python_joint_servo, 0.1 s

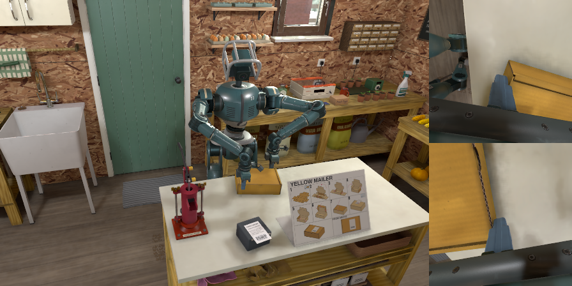R joints 95 15 -118 79 -80 65 -25, 506 -61 61, 1 1 -100, 100 -7 1, 0. L joints 102 37 -125 120 83 -62 -12, 360 150 59, 0 2 -100, 100 -7 0, 0. Torso joints 459. Base. Camera 1770 -471 1090, -85 16 -50, 17 98 3
right.servo_j([1.657, 0.262, -2.052, 1.382, -1.395, 1.130, -0.438])
right.gripper.move(0.000)
left.servo_j([1.774, 0.642, -2.189, 2.100, 1.456, -1.081, -0.203])
left.gripper.move(0.000)
torso.move(0.459)
base.move(0.000, 0.000, 0.000)

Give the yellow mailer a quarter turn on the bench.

right.servo_j([1.691, 0.345, -2.083, 1.526, -1.420, 1.101, -0.280])
left.servo_j([1.772, 0.638, -2.179, 1.987, 1.513, -1.075, -0.436])
